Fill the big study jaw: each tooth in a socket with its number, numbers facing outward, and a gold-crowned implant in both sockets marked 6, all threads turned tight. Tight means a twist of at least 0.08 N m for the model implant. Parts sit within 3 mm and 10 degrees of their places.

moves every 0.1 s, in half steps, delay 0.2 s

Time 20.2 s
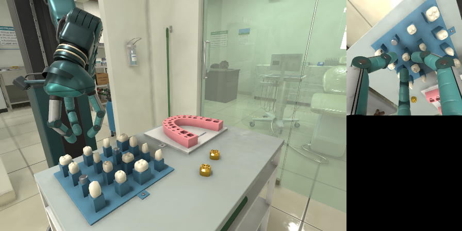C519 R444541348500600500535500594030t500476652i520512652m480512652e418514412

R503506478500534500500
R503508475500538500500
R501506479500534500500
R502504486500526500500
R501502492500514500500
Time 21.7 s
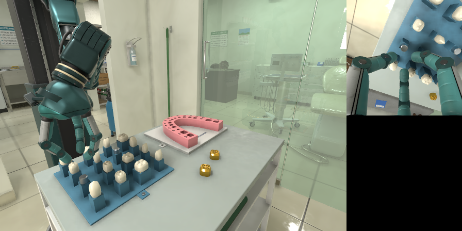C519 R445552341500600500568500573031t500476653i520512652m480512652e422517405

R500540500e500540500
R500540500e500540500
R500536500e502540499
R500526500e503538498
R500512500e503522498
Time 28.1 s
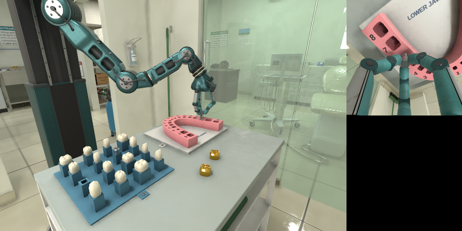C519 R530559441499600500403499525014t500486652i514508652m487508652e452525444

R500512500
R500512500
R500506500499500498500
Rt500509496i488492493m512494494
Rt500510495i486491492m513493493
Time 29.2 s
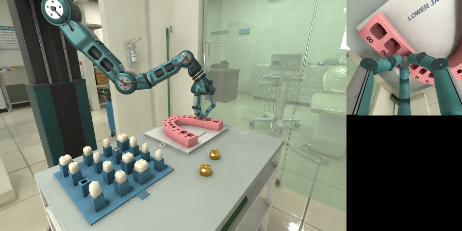C519 R530562441500600500405500531013t500486652i514508652m487508652e451525445

R500502500500614500500
R500502500499618498500
R500502500498618501500
R501502502498616501500t500509496i487492493m512494494
R501502502498596501500t500504498i495497497m505497497
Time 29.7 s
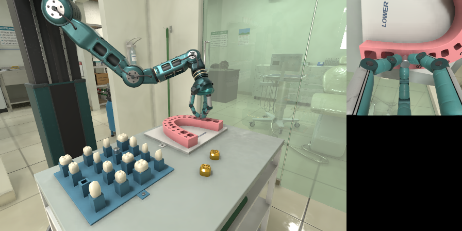C519 R530562441500600501481499598013t500486652i514508652m487508652e462514450

R501502502500568500500t500499500i501500500m499500500
R501502502500526500500t500499500
R501502502501486502500t500498500i501501500m498501500
R501502502501440502500t500498500i501501500m498501500
R501500502500402500500m498501500
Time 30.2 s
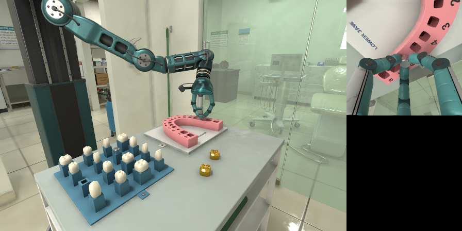C519 R530562441500600499528501596017t500484652i516509652m486508652e469505451

R500498500500386500500i501501500
R500498500500384500500
R499500498500382500500
R499500498500384500500t500502500i499499500
R500498497502404499500t500505500i496498500m503498501
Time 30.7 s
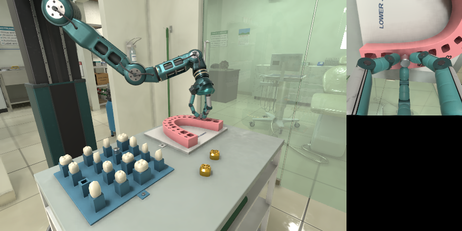C519 R531562441499600500431500572021t500483652i517510652m484509652e455521448

R500498497500430497500
R499500498502472499500t500505500i499500500m504498500
R499502498500516500500t500502499i497498498m503498498
R499502498501560502500t500505497i492495496m508495495
R498502501501596502500t500508495i488493494m512493493
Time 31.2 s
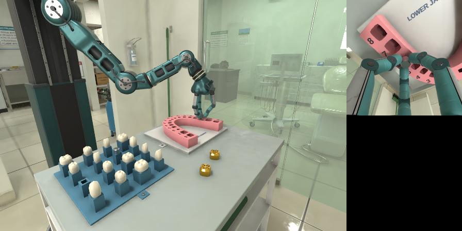C519 R531561441500600500405500531016t500487653i516509653m485509653e451525445

R498502501500614500500t500509495
R498500501498618501500t500510495i488493493m513493493
R500500503498618501500t500510495i486492492m514492492
R501500504498616501500i488493493m512493493
R501498504498598501500t500504499i495497498m505497498
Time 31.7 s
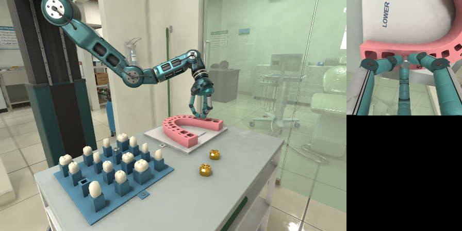C519 R530562440500600501480499598013t500487652i514508652m487508652e462514450

R502498503498570501500t500499500i500500501m499500500
R502498503500528500500i501501500m499501500
R502500503500486500500t500499499i501501499m498501500
R501500502501440502500t500499499i501501499m497502500
R501500502503404500500t500499499i502501499m498501500
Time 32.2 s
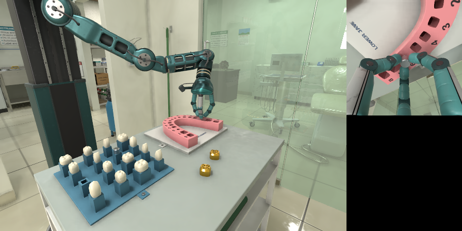C519 R530562441500600499528500596017t500485653i516509653m486508652e469505451

R498500501500386500500i501501500
R499500498499382498500
R499500498500382500500i499499500
R499500498500386500500t500500501i500500501
R499502498499404498500t500503501i497498501m503498501
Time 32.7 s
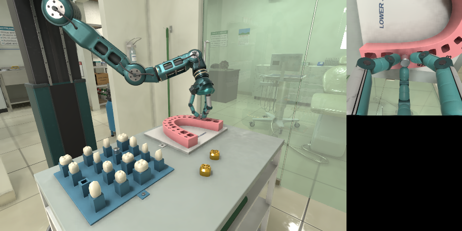C519 R531562441500600500439500579021t500483652i518510652m484510652e455521448

R500502497500430497500i496498500
R499500498502472499500t500505500i495497500m504498500
R499500498501514502500t500505500i499499500m501499500
R500502500501560502500t500502499i497498498m504498498
R498502501501598502500t500506496i491495495m510494495
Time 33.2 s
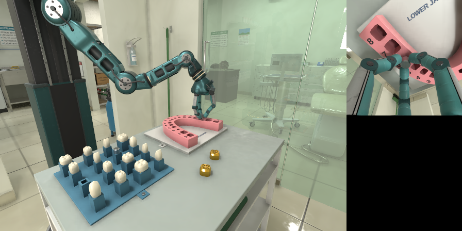C519 R531562441501600500405501531016t500486653i515509653m485509653e451525445

R498502501500614500500t500510494i485492492m515491491
R500500503498618501500t500512494i484491491m517491491
R500498503498620501500
R500498503498616501500t500510495i487492493m513493493
R500498503498598501500t500504498i494497497m505497497
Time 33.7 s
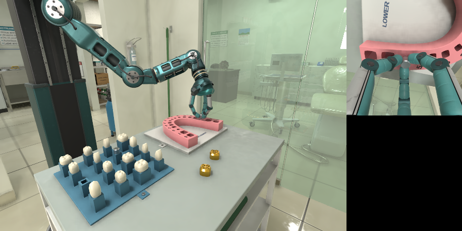C519 R530562440500600501469499595013t500487652i514508652m487508652e462514450

R501498502498572501500t500499500i501500500m499500500
R501498502498528501500t500499500m499501500
R501498502500486500500t500499500i501501500m498501500
R502500503502442499500t500499500i502501500m498501500
R501500502500404500500t500498499i503502500m497502500
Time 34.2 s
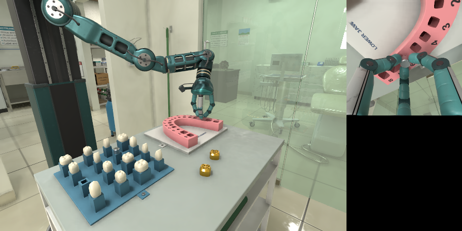C519 R530562441500600500528500596017t500485653i516509653m486508653e469505451

R498500501500386500500m498501500
R497500500500384500500t500499499i501500500
R498500497500382500500t500498500i499499500
R500500497500384500500t500500501i498499500m502499500
R500500497499404498500t500504501i495497500m505497500
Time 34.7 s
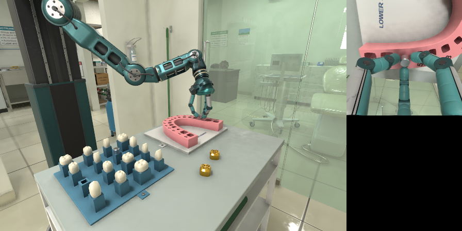C519 R530562441500600500439499580023t500482652i519511653m483510653e455522448

R500500497499432498500i495497500
R500502500500474500500t500506500i495497500m502499500
R499502498500514500500t500506499i499500499m500500499
R499502498501560502500t500502500i497498499m503498499
R497502500501596502500t500505497i492495496m509495496
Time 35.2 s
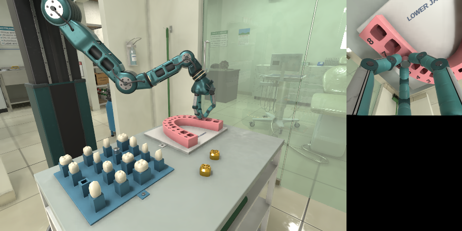C519 R531562441500600499406501534016t500487653i515509654m485509653e451525445

R498502501500614500500t500509495i486492493m514492493
R498502501500618500500t500513493i482490490m518490490
R500500503500618500500
R501500504498616501500t500510495i485492492m514492492
R501500504498598501500t500504498i494497497m506497497
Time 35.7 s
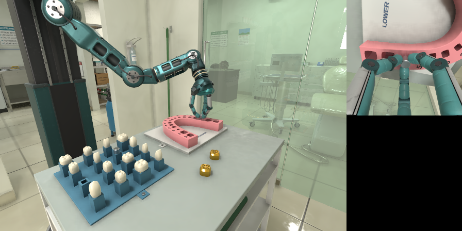C519 R530562440500600501469499595013t500488652i514508653m487508653e462515450

R502500503498572501500t500499500i501500500m499500500
R501498502498540501500t500499500m499501500
Rt500499500i501501500m498501500
Rt500499500i501501500m498501500
Rt500496499i503502499m496502500
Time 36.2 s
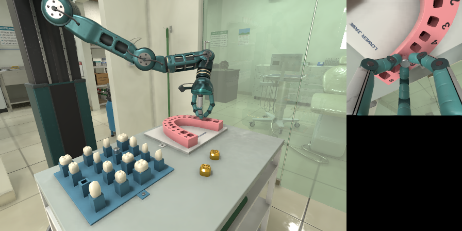C519 R530562440500600499535501594017t500485653i516509653m485508653e471502451

Rt500495499m498501500
Ri501500500
R500502500500486500500t500499500
R500502500502468499500i499499500
R500502500503434500500
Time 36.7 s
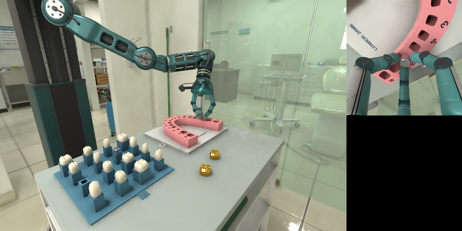C519 R530562441500600499534501594025t500480652i519511653m483510653e470503451

R500500500501402502500
R500500500500386500500
R498500501499382498500
R499500498499382498500
R499500498500386500500t500502500i497499500m503499500
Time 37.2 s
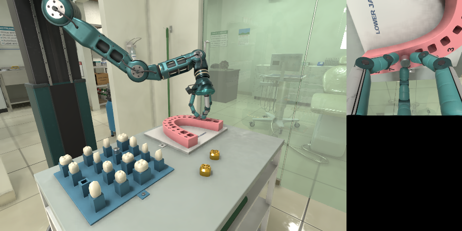C519 R531562441499600501456499590024t500480652i518510653m483510653e457519449

R500500497500406500500t500505500i495497500m505497500
R500500500500434497500
R500500500502478499500t500505500
R500502500500520500500t500505500i499499499m501500499
R500502500501564502500t500501500i497498499m503498499
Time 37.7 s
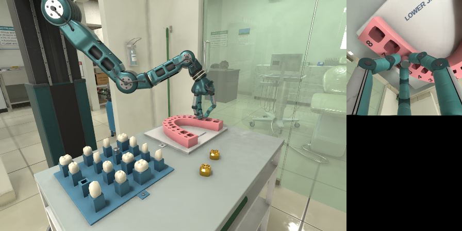C519 R531562441500600500404500530016t500485653i515509654m485509654e451525444

R498502501501598502500t500505497i490494495m511494495
R498502501500614500500t500511494i482490490m517490490
R498502501498618501500t500517490i476486484m523487484
R500500503498620501500m522487485
R500500503498618501500t500513493i481489488m518490489
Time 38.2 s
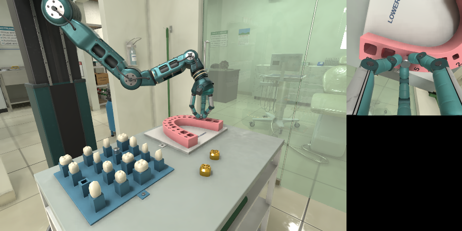C519 R530562441500600501450499587013t500487652i514508653m487507653e459518450

R500498503498596501500t500504498i492496497m507496497
R500498503498566501500t500499500i501500500m499500500
R501498502500524500500t500499500m499501500
R501500502500484500500t500498500i501501500m498501500
R501500502500438500500t500498500i501501500m498501500
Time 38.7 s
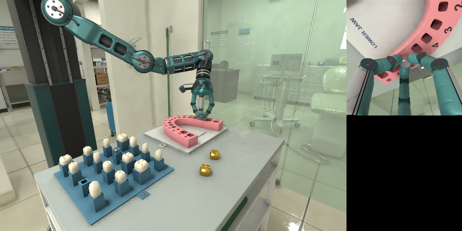C519 R530562440500600500530500595016t500485652i516509653m486508653e470504451

R500500503500402500500t500497500i502501500m497502500
R498500501500384500500
R499500498500382500500
R499500496500384500500t500499500i500500499
R499502496500386500500t500502500i496498499m502499500
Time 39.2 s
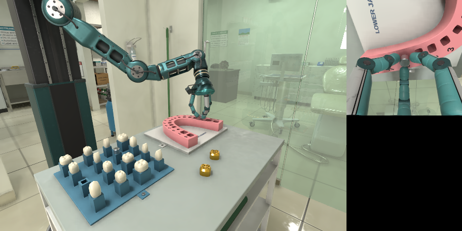C519 R531562441500600500447499585023t500481652i518510653m483510653e457519449

R499500498499406498500t500505500i495497499m505497500
R500500500499434498500
R500500500502478499500t500505500i499500500m502499500
R499502498502520499500t500505500m500500499
R499502498501564502500t500503499i495497498m506497497
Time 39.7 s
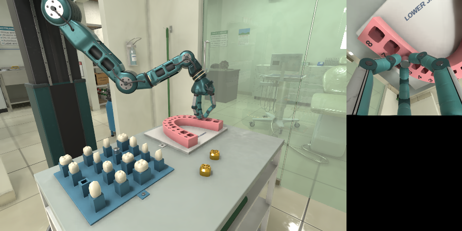C519 R531562441500600499404500529016t500486653i516509653m485508653e451525444

R498502501501598502500t500508495i486492493m515491492
R498502501500614500500t500515491i479488487m522487487
R498500501498618501500t500516490i478487486m523487486
R500500503498618501500
R501498504498616501500t500513493i482490490m518490490
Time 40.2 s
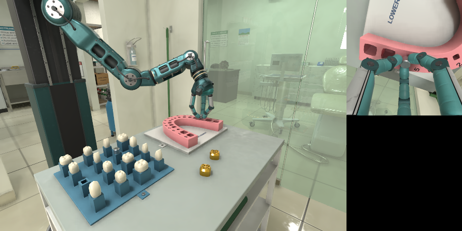C519 R530562440500600501460500592013t500488652i514508652m487508652e459518449

R500498503498594501500t500505498i493496497m507496497
R501498502500568500500t500500501i501500500m499500500
R501498502500524500500t500499500m499501500
R501500502500482500500t500499499i501501499m498501499
R502500503501436502500t500499499i501501500m498501500
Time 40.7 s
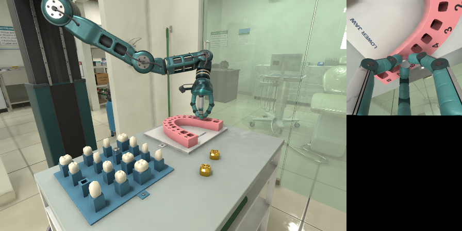C519 R530562440501600500530500595016t500485653i516509653m486508653e470504451

R501500502501400502500t500498499i502501500m497502500
R500500500500386500500i502501500m498501500
R499500498500384500500
R498500497500382500500t500498500i499500500
R498500497499386498500t500501501i498499500m501499500
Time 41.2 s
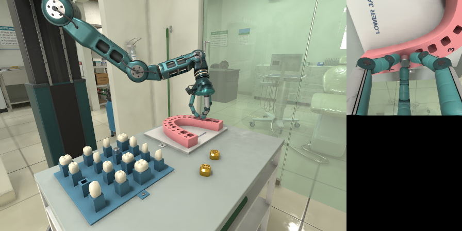C519 R531562441500600501456499590022t500483652i518510652m483510652e458519449

R499500498499406498500t500503501i496498500m504498500
R500500500500434500500t500504500i496497500
R500502500502476499500t500505500i496497500m504498500
R500502500502520499500t500505500i499500500m499500500
R500502500501564502500t500502499i496498498m503498498
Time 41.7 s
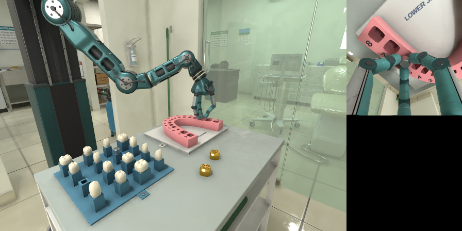C519 R531562441500600499404500529017t500485652i515509653m485508653e451525444

R500502500501600502500t500508495i488493493m512493493
R498502501500614500500t500514492i480489488m520489489
R500500503498618501500t500516491i477487486m522487487
R500500503498620501500m521488487
R501500502498616501500t500513493i482490490m517491490
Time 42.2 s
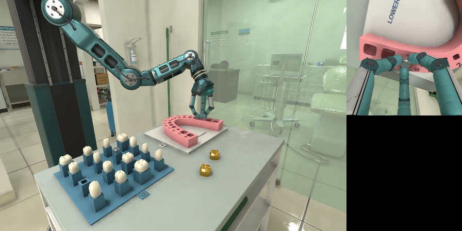C519 R530562441500600501460499592013t500487652i514508652m487507652e459518450

R501498502498594501500t500505498i493496497m506496497
R501498502498570501500t500499500i501500500m499500500
R501498502500540500500t500499500m499501500
R501498502500514500500t500499500i501501500m498501500
Rt500499499i501501499
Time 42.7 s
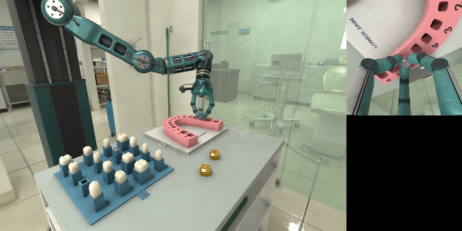C519 R530562441500600500533500594016t500485653i515509653m486508652e471502451

Rt500498499i502501499m498501500
hold
R499500498i501500500
R499502498500488500500i499500500
R499502498500470500500t500499500
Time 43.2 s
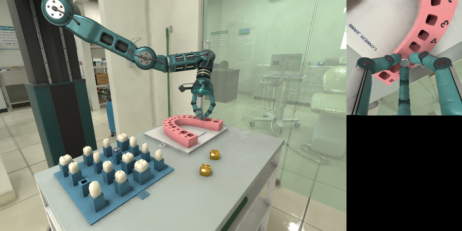C519 R530562441500600500535500594021t500482652i518510652m484509652e471502451

R500500500500438500500t500498500
R501500502500404500500m499500500
R500500500500386500500
R497500500500382500500
R499500498500382500500
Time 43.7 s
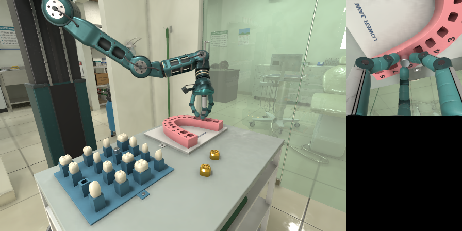C519 R531562441500600500469500595022t500481652i517510652m483510652e461516450

R499500498500384500500m501500500
R500500500499404498500t500503500i496498500m504498500
R500502500500432497500
R500502500502474499500t500503500m504498500
R500500500500514500500t500503501i501500500m499500500
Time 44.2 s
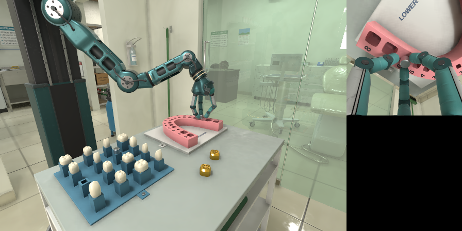C519 R531562441500600499407500536019t500482652i516509652m485509652e451525445

R500500500501560502500t500503501
R500502500501598502500t500504501
R500502500500614500500t500502498i495497498m504497498
R500500500498618501500t500508495i487493494m513493494
R498500501498618501500t500514492i480488489m519489489
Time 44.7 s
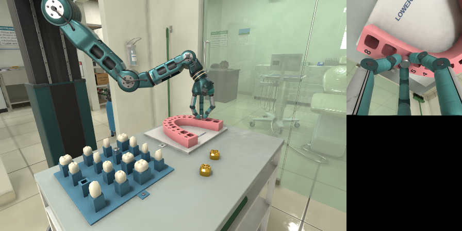C519 R531562441500600501431499573017t500486653i516509653m485509652e456521448

R498498501498616501500i481489489
R498496501498596501500t500505497i492496496m507496496
R500496503498570501500t500499500i501501500m499501500
R500496503500528500500t500498500i502501500m498501500
R501496502500486500500t500498500i502501500m498501500
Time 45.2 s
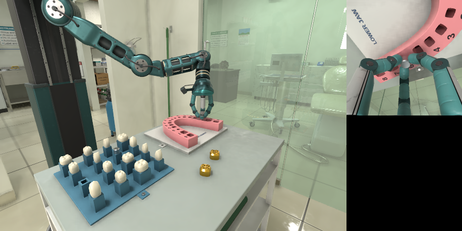C519 R530563440500600499528500596015t500486652i515509652m487508652e469504451

R501500502501440502500t500498500i502501500m497502500
R498502501501404502500m498501500
R497502500500388500500t500499500
R499500498500382500500t500498500i499500500
R499500498500382500500
